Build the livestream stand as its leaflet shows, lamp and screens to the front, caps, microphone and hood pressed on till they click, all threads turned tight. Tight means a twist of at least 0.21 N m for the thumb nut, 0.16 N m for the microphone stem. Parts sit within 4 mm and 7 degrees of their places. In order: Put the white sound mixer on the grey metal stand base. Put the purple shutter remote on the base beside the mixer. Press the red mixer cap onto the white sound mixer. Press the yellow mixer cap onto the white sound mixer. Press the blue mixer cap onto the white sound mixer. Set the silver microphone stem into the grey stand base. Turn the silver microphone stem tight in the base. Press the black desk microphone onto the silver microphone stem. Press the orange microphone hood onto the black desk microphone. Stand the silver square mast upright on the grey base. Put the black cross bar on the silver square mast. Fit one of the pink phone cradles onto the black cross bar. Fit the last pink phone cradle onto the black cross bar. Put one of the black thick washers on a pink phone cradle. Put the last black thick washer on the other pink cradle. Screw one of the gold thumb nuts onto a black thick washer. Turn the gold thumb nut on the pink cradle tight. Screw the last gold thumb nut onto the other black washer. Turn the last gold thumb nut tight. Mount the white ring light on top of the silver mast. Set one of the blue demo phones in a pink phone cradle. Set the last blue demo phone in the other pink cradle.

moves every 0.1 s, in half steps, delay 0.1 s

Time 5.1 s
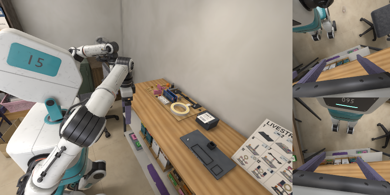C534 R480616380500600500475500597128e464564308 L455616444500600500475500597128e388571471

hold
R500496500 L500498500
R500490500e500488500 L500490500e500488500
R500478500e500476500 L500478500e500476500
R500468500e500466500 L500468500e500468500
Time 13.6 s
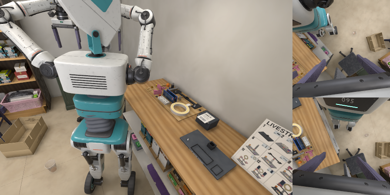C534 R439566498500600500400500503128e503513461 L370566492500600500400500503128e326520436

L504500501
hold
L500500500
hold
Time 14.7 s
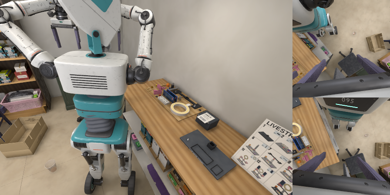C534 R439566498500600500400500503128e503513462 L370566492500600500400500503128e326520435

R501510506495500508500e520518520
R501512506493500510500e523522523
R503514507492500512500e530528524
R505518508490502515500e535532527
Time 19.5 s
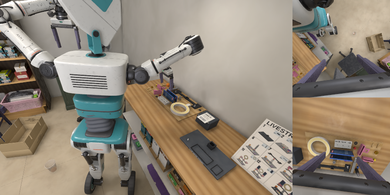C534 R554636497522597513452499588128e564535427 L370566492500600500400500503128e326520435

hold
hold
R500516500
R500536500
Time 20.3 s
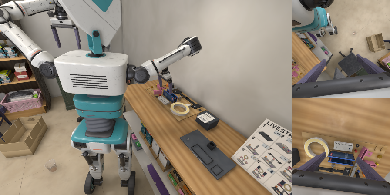C534 R554647497523597513450500587128e565539433 L370566492500600500400500503128e326520435

R500516500
hold
R500500500
hold
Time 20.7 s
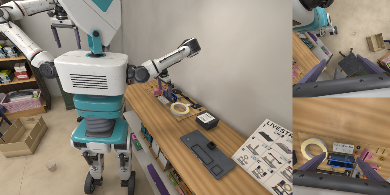C534 R554651497523597513450500587128e565541435 L370566492500600500400500503128e326520435

hold
hold
hold
R503502509
R507506519
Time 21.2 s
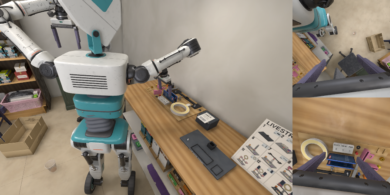C534 R554651498523597513450500587128e565541435 L370566492500600500400500503128e326520435

R506520516
R503532509499500502500
R501538503
R500538500500500500500
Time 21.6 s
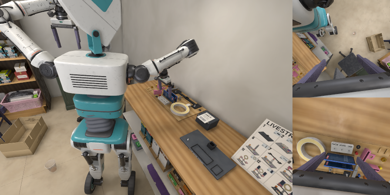C534 R555657501522597512450500587128e565543439 L370566492500600500400500503128e326520435

R500538500
R499538502
R500538500
R500538500
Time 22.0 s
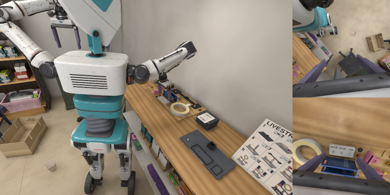C534 R555665501522597512450501587128e564547445 L370566492500600500400500503128e326520435

R500536500
R500536500
R500528500
R500520500
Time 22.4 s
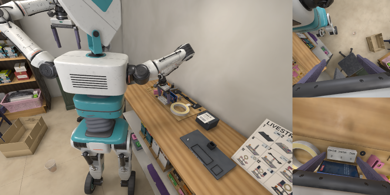C534 R555674501522597512450501587128e564551449 L370566492500600500400500503128e326520435

R500510500
hold
hold
R498500499500500500482
hold
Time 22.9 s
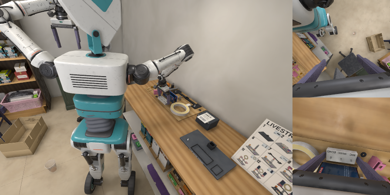C534 R555675501522597512450500587128e563552451 L370566492500600500400500503128e326520435

hold
hold
hold
hold
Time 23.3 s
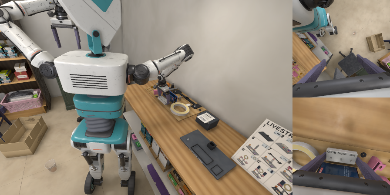C534 R554675501522597512450500587119e563552451 L370566492500600500400500503128e326520435

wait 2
R501480498
R505460492
R515448469e515472441
R527448441500498500500e520470415
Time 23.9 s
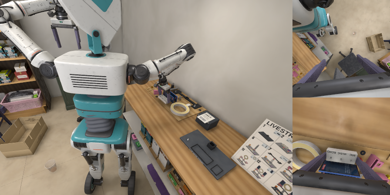C534 R556670499522597513450500587119e564550447 L370566492500600500400500503128e326520435

R533466421500496500500e518472407
R537484407e503462423
R539492404498496499500e485446442
R542490403e473438454
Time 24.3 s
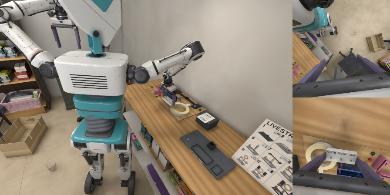C534 R563663481521597514448499585119e568543428 L370565492500600500400500503128e326520435

R543490401498498499500e468442458
R543490401498498499500e468450462
R540492406498496499500e471460467
R534492415e476470470
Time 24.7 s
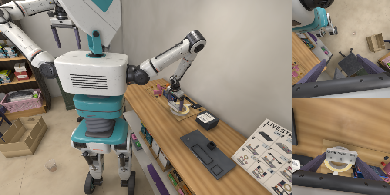C534 R572661459521597515445499584119e561530417 L370566492500600500400500503128e326520435

R527494434e484480477
R519496457498500499500e490488486
R509498479e494496494
R503498492498500499500e497498501
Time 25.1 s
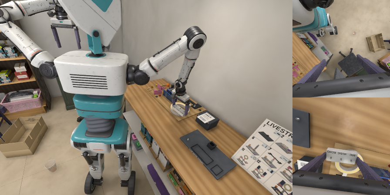C534 R577660447521597515445499583119e557525411 L370566492500600500400500503128e326520435

R500498500e499500502
Re499500502
hold
B500500499
B500500489
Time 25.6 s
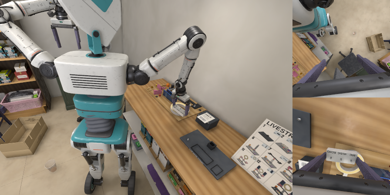C534 R577660447521597514444500583119e557525411 L370566492500600500400500503128e326520435

B500500472
R502500497 L502500501 B500500456
B500500450
B500500454
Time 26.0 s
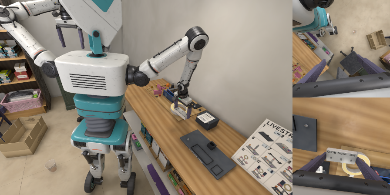C534 R580660435522597512451500587119e557525402 L377566497500600500401500511128e328520444

B500500468
B500500486
R498498504 L498500499
hold
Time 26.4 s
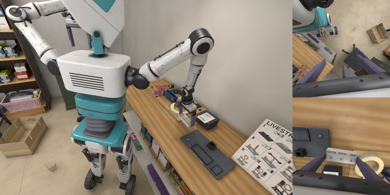C534 R583660421523597510460500592119e556525389 L387566502500600500402500521128e333520455

hold
hold
hold
R503498482
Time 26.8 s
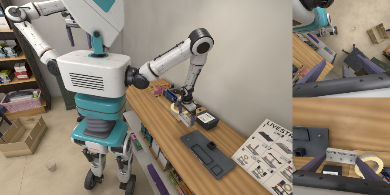C534 R583660421523597510460500592119e556525390 L386565502500600500402500521128e333520454

R509498458500498500500
R515498435
R518500416500498500500
R521500405498496499500
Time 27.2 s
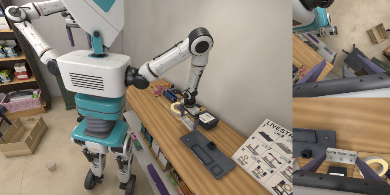C534 R585660410523597511459499591119e554524386 L386566502500600500402500521128e333520454

R521500400498496499500
R522498398498498499500
R522498398498498499500
R523500399498496499500
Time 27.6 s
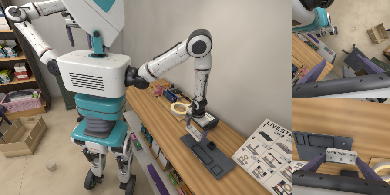C534 R590660388523597512456500590119e551524378 L386566502500600500402500521128e333520454

R523502401498496499500
R521512411e512524481
R515524428498498499500e521534485
R509532458
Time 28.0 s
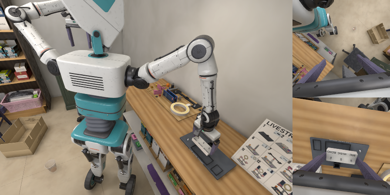C534 R595662367523597512454500589119e551527373 L386565502500600500402500521128e333520454

R504532486
R501518498
R500504500500500500500
hold
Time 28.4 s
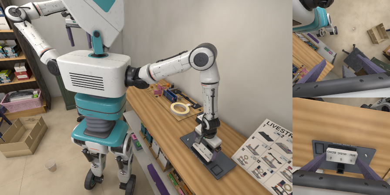C534 R596668364523597512453500588119e554533369 L386566502500600500402500521128e333520454

hold
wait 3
R499506502
R501512503
R502514501
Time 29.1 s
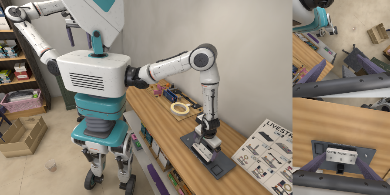C534 R595669364523597512453500588119e554534369 L386566502500600500402500521128e333520454

R501514498
R498514499
R499512502
R500508500
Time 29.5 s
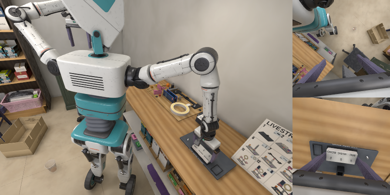C534 R596672364523597512453500588119e555537367 L386565502500600500402500521128e333520454

R500506500
R500506500
R498506499
hold
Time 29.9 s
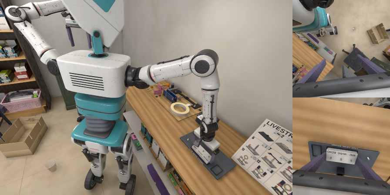C534 R596674364523597512453500588119e556538366 L386566502500600500402500521128e333520454

hold
hold
R500500500
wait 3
R500500500500500500510
hold
hold
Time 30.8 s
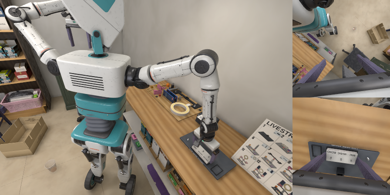C534 R595674364523597512453500588119e556538366 L386566502500600500402500521128e333520454

hold
hold
R502486501
R502468501500500500492
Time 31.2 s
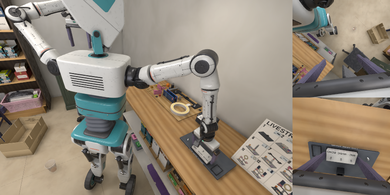C534 R595674364523597512453500588128e556538366 L386566502500600500402500521128e333520454

R508446508500506504500
R519430521501514507474
R532442533500522511500
R538466542500528515483
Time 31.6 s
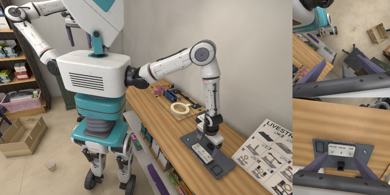C534 R598663366521597511458499591102e556530378 L386565502500600500402500521128e333520454

R541482546498530519500
R544484545497530518486
R541486541496530516500
R537488540496530514494
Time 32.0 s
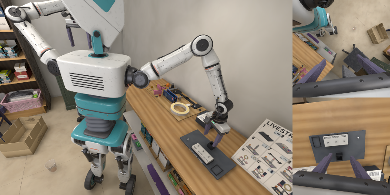C534 R607657376510599506479497598071e563531403 L387565502500600500402500521128e333520454

R529490530498524510500
R520492519498516506500
R511496511
R503498503500502500500
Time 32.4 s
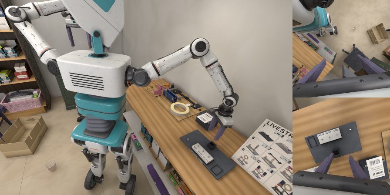C534 R613655383502600502497498600065e566537414 L387566502500600500402500521128e333520454

hold
hold
hold
B500500506
B500500519
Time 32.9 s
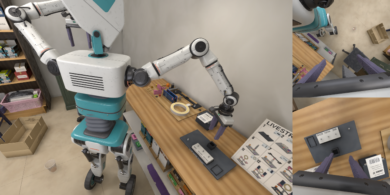C534 R614654384502600502498498600065e566537414 L386566502500600500402500521128e333520454

R501500503 B500500534
B500500547
R501498503 L498500499 B500500557
L496500498 B500500565
